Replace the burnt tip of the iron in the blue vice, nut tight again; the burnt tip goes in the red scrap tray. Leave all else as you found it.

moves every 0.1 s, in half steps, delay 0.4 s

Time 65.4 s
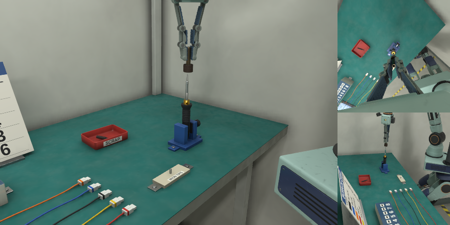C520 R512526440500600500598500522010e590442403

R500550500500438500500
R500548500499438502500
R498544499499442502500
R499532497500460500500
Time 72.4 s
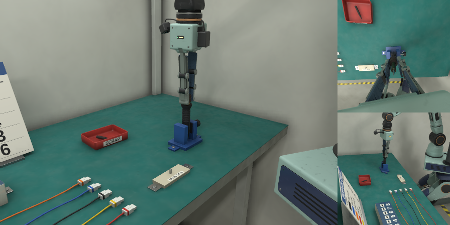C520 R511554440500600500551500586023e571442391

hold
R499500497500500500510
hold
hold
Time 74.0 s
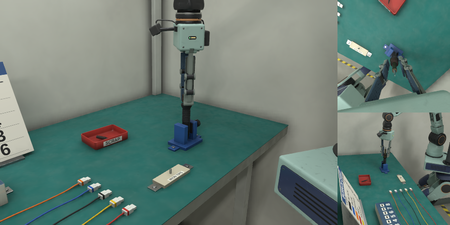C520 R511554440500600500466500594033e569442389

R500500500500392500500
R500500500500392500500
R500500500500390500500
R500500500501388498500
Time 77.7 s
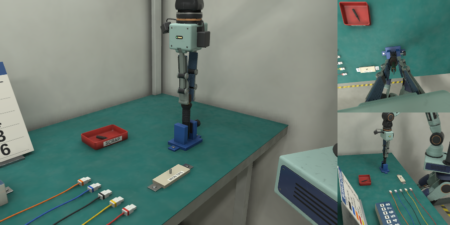C520 R512554440500600501552499585024e582444405

R497500497499594502500
R497500497499606502500
R499500497499612502500
R499500497499614502500
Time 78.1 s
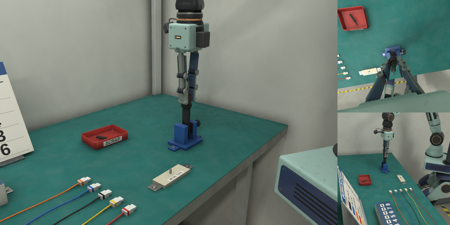C520 R512554440500600500565500576023e582443404

R499500497499612502500
R499500497499612502500
R501500498500610500500
R501500498499610502500
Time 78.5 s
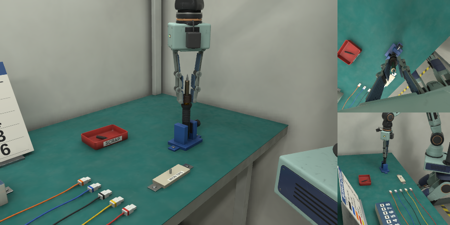C520 R511554440500600500599500510023e579443401

R501500498501614503500
R502500496502612501500
R502500496500612500500
R502500496500610500500
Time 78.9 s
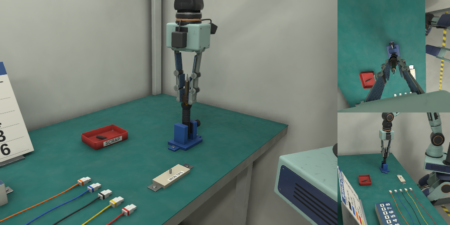C520 R511554440500600500567500426023e577442398

R502500496500612500500
R502500496502612501500
R502500496502610501500
R502500496500610500500
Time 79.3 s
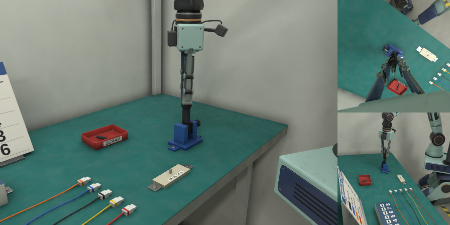C520 R511554440500600500490500401023e575442396

R502500496500614500500
R500500496500612500500
R500500496500612500500
R500500496500610500500
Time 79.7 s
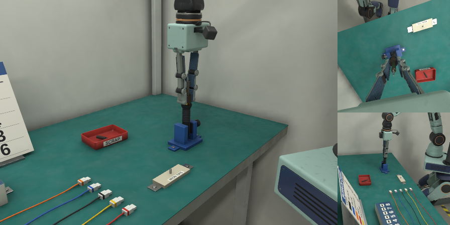C520 R511554441500600500420500440023e573442394

R500500496500612500500
R500500496501612503500
R497500497501612503500
R497500497500612500500
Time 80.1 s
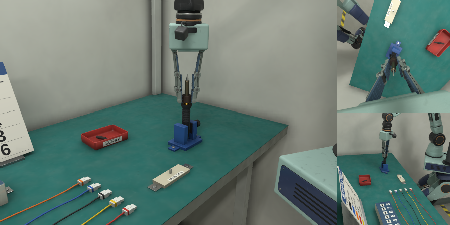C520 R511554441500600500401500510023e572442393

R497500497500610500500
R497500497501610503500
R496500498501610503500
R496500498502596501500
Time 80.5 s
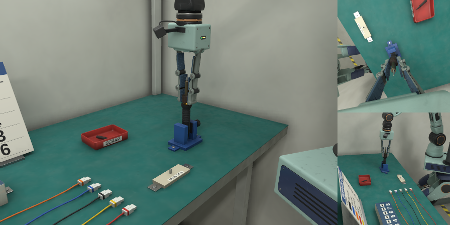C520 R512554441500600500450500587023e570442391

R498500499502566501500
R498500499502546501500
R498502499500540500500e487502486
R498500499500526500500
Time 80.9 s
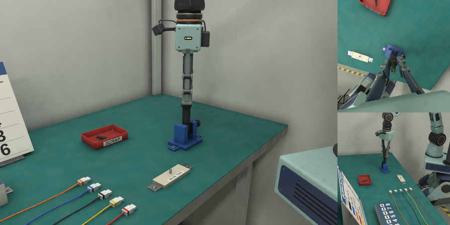C520 R512554440500600500520500598023e569442389

hold
R498500499500502500500
hold
R498500499502500501510
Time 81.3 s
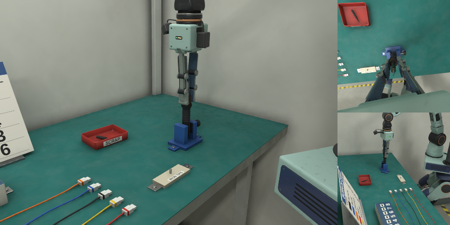C520 R511554440500600500560500580023e567442387

hold
hold
hold
hold
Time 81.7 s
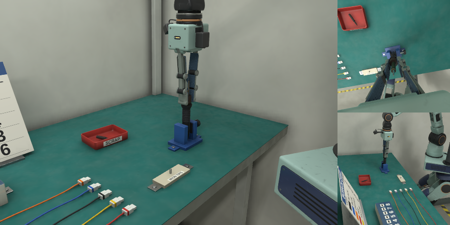C520 R511554440500600500561500579025e567442387

R500500500498476499500
R500500500498446499500
R499500502500418500500
R500500500500402500500
R502500501500394500500
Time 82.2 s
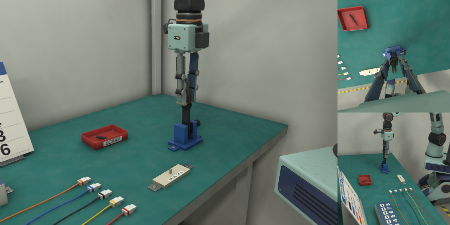C520 R511554440500600500561500579034e567442387

R500500500500390500500
R500500500500392500500
R500500500501390498500
R500500500501390498500
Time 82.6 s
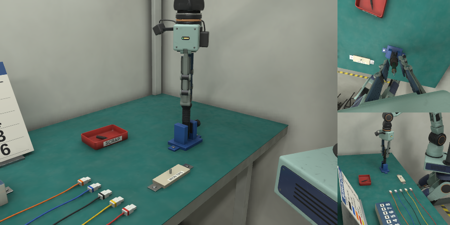C520 R511554440500600500509500600034e568442388

R500500500498390499500
R500500500498392499500
R500500500498392499500
R501500498500390500500
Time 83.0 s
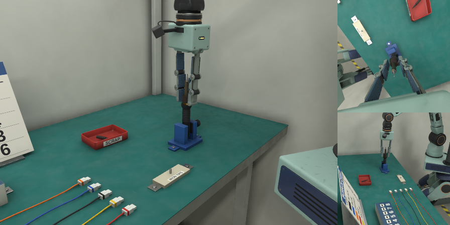C520 R511554440500600500432500573034e570442390

R502500501500388500500
R500500500500390500500
R500500500499390497500
R501500498501390498500e501500503
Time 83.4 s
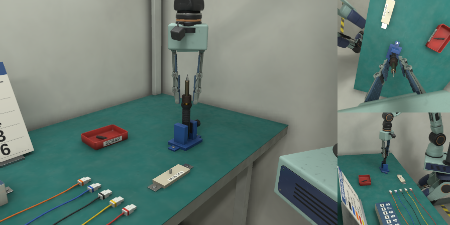C520 R511554440500600500401500488034e572442392

R500500500500390500500
R500500500498390499500
R500500500498392499500
R500500500500390500500
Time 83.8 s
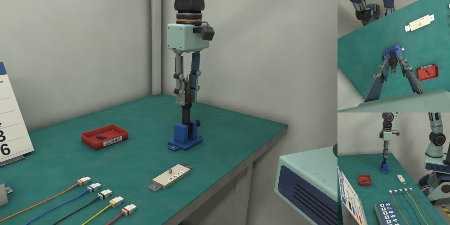C520 R511554440500600500434500425034e573442394

R501500498500388500500
R501500498501390498500
R500500500501392498500
R500500500500390500500
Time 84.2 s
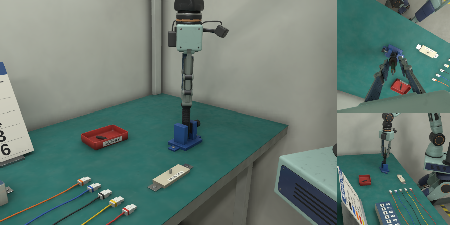C520 R511554440500600500511500401034e574442395

R500500500498392499500
R500500500498390499500
R500500500500390500500
R500500500500390500500
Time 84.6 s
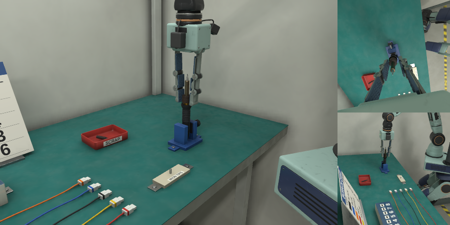C520 R511554440500600500587500450034e576442397

R500500500500394500500
R500500500500414500500
R500500500500444500500
R500502500500462500500
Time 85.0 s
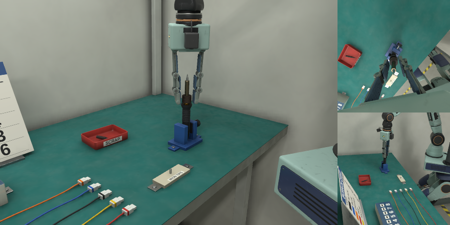C520 R511554440500600500598500522034e577442399

R500502500500466500500e517508527
R500500500500478500500e522508531
hold
hold
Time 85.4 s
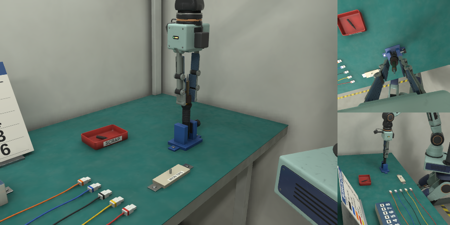C520 R511554440500600500566500575034e579443401

R499500497500500500466
hold
hold
hold
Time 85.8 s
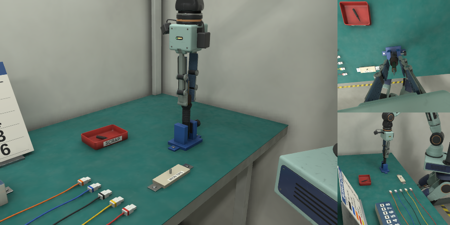C520 R511554440500600500552500585034e582444406

hold
hold
R497498497500502500500
R497498497500524500500
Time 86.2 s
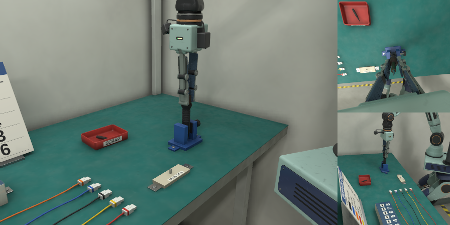C520 R512554440500600500552500585024e582444405

R497498497499554502500
R497498497499582502500
R497500497500600500500
R497500497499610502500
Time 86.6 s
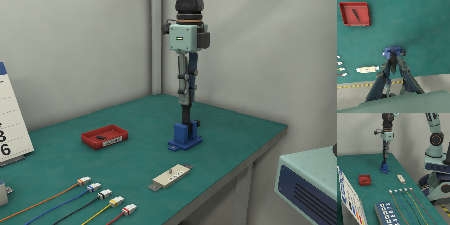C520 R512554440500600500553499585024e582444405

R499500497499610502500
R499500497501612503500
R499500497501612503500
R499500497499612502500
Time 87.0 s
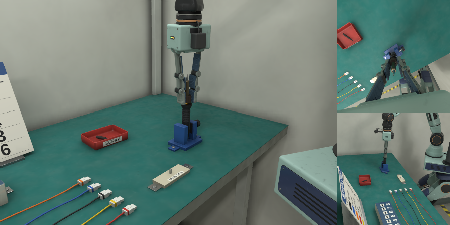C520 R512554440501600500594499535023e579443402

R501500498499612502500
R502500496502610501500
R502500496502612501500
R502500496499610502500
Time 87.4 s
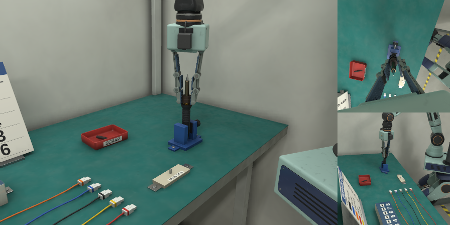C520 R511555440500600500593500463024e578442400

R502498496499612502500
R502498494500610500500
R502500494500612500500
R502500494500614500500
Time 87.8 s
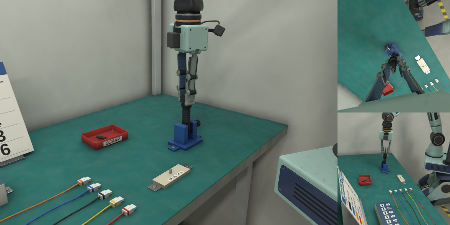C520 R511555440500600500535500406024e576442398

R502500494500612500500
R502500494500612500500
R501500494500610500500
R501500494500612500500
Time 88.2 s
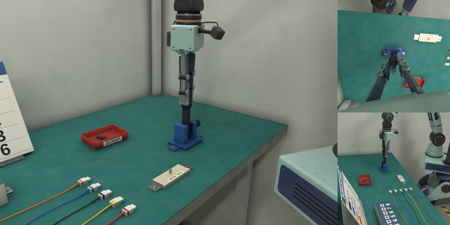C520 R511555441500600500445500417023e574442395

R501500494500612500500
R501500494500612500500
R501500494502610501500
R499500493501612503500
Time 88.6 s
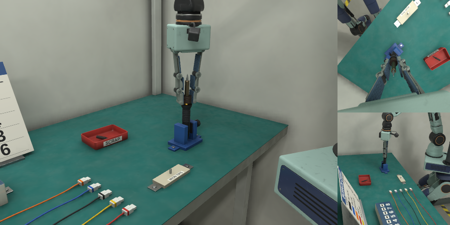C520 R511555441500600500401500485023e572442393

R499500493501608503500
R498500495499610502500
R498500495499612502500
R498500495501612503500
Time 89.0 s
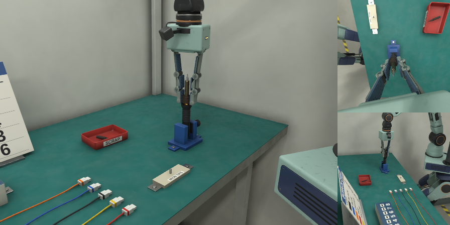C520 R512555441501600500423500564023e571442391

R498500495501608503500
R497500497502588501500
R497500497502558501500
R499500497502542501500
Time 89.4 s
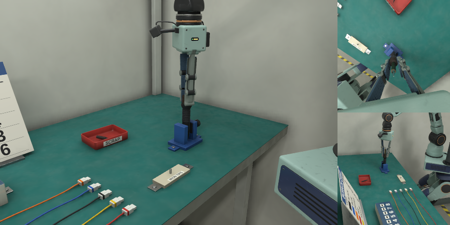C520 R512555440501600500495500600023e569442390

R499500497500536500500e488502482
R499500497500522500500
hold
hold
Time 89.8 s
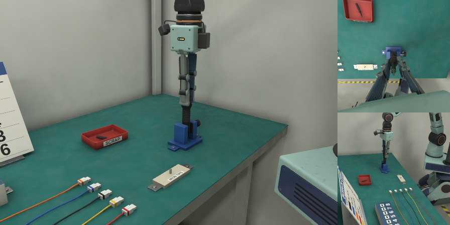C520 R512555440500600500550500586023e568442389

R499500497500500500510
R499500497500500500509
hold
hold
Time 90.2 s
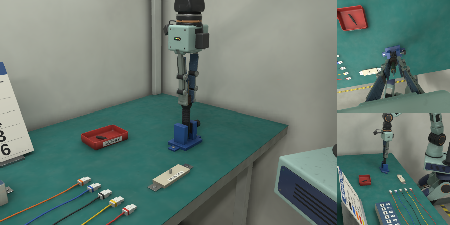C520 R512555440500600500561500579023e567442387

R500498500500494500500
R500500500500468500500
R499500502500438500500
R499500502500412500500
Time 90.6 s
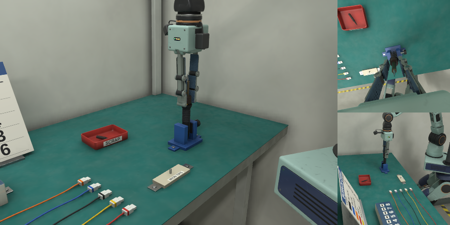C520 R511555440500600500561500579033e567442387

R500500500500398500500
R501500498500390500500
R500500500500388500500
R500500500500390500500
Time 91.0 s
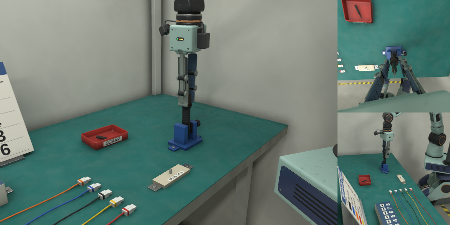C520 R511555440500600500533500595033e567442388

R500500500498392499500
R500500500498390499500
R500500500500390500500
R500500500500388500500
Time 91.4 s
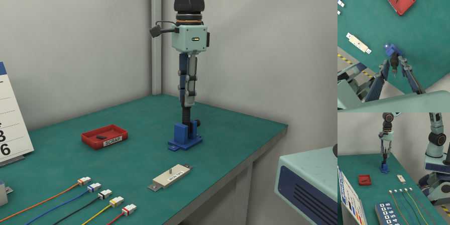C520 R511555440500600500452500588033e569442389

R500500500501390498500
R500500500501392498500
R500500500498390499500
R500500500498390499500
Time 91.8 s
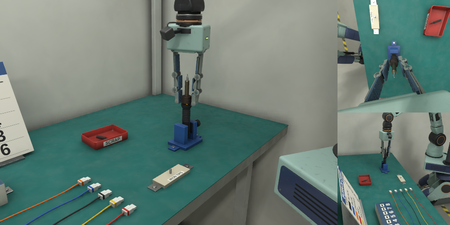C520 R511555440500600500406500533033e571442391

R500500500500390500500
R501500498500388500500
R500500500498390499500
R500500500499390497500
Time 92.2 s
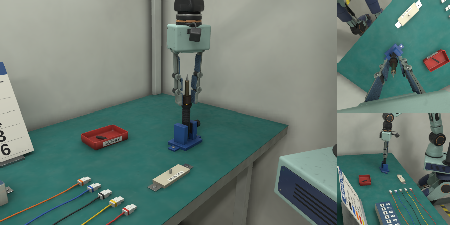C520 R511555440500600500412500453033e572442392

R500500500501388498500
R500500500500390500500
R500500500500390500500
R500500500500390500500
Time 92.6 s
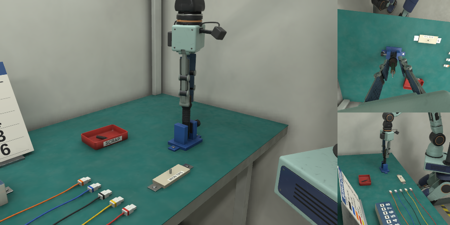C520 R511555440500600500476500403033e574442394

R501500498498392499500
R500500500498390499500
R500500500500388500500e502500505
R500500500500392500500
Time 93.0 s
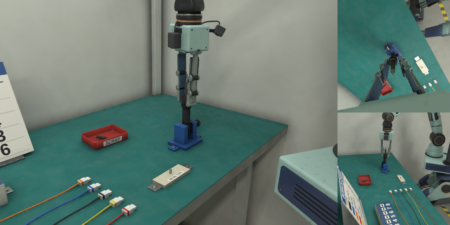C520 R511555440500600500556500417033e575442396

R498500499500392500500
R500500500500390500500
R502500501501398498500
R500500500501426498500
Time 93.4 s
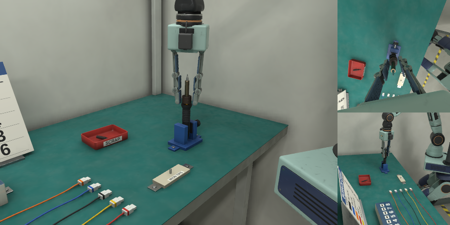C520 R511555440500600500599500487033e576442398

R500500500500452500500
R500500500500462500500e510504513
R500500500500468500500e523508532
R499500502500482500500
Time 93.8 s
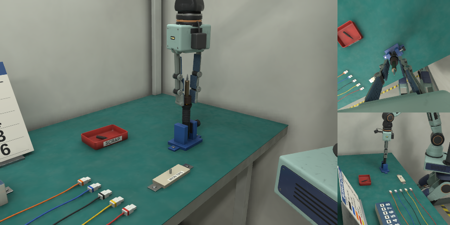C520 R512555440501600500573500568033e578443401

hold
hold
R501500498499500502467
hold
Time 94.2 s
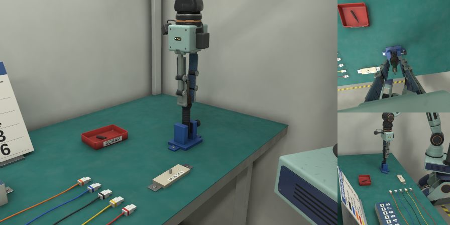C520 R511555439500600500554499584033e581444404

R500500500
hold
hold
hold
